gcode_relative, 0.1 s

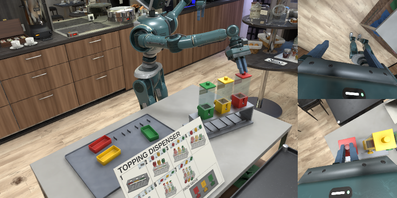R 700 -387 316, 40 -35 -84, -66 -75 0, 15. L 300 292 430, 0 0 -100, 0 -100 0, 110. Base. Camera 762 -1593 831, -39 77 -50, 91 42 -6

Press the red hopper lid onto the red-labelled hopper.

T1 G91 G1 X0.7 Y-0.3 Z-3.0 A0.0 B0.0 C0.0 S0.0
